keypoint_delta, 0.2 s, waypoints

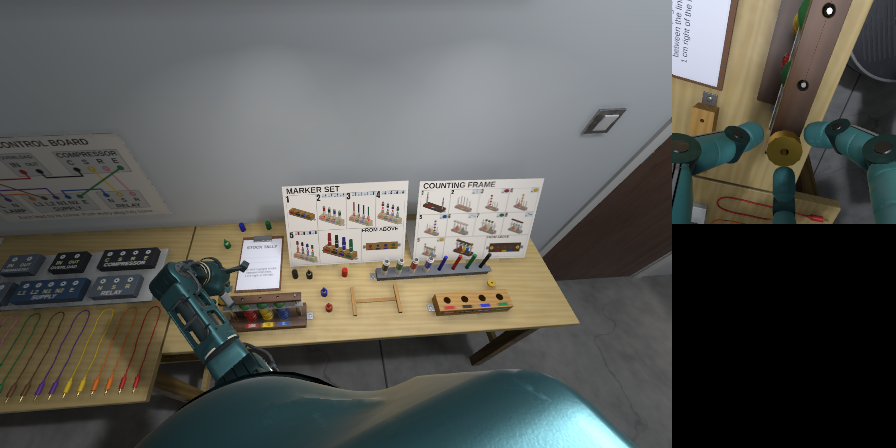R -316 772 340, 1 100 -1, -16 -1 -99, 36, tips 0 -27 152, 23 13 152, -23 13 152. Base. Head -35 52. Camera 1726, 0 79 62, 100 0 0

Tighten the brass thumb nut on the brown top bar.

R501500500469500502527500498t500500500i500500500m500500500 B500500500 E500500
